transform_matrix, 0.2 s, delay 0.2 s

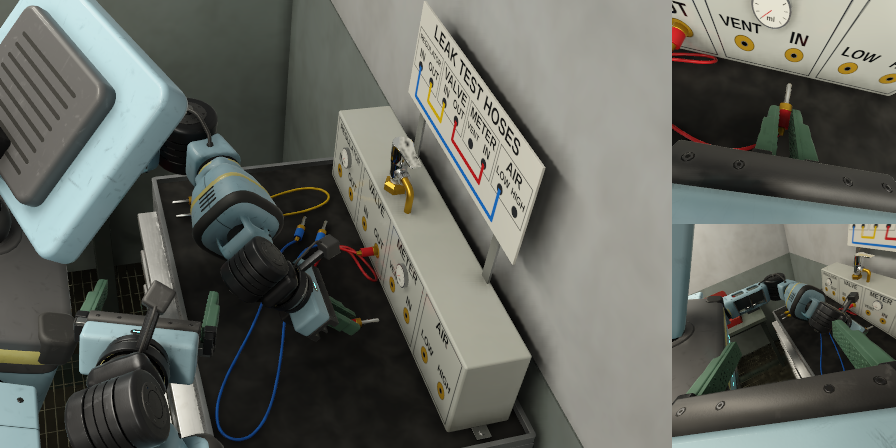R 269 -153 344, 28 91 -29, 95 -31 -5, 110. L 569 7 53, 72 0 -69, -1 -100 -1, 13. Camera 203 -826 1072, 27 69 -67, 95 -29 9
right matrix: 0.133 0.950 0.282 0.269 0.263 -0.308 0.914 -0.153 0.956 -0.047 -0.291 0.344; gripper: 0.110
left matrix: 0.691 -0.010 0.722 0.569 -0.015 -1.000 0.000 0.007 0.722 -0.011 -0.691 0.053; gripper: 0.013

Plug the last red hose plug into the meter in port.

right matrix: 0.133 0.950 0.283 0.269 0.263 -0.309 0.914 -0.153 0.956 -0.047 -0.291 0.344
left matrix: 0.691 -0.010 0.723 0.577 -0.015 -1.000 0.001 0.008 0.723 -0.012 -0.691 0.053; gripper: 0.000
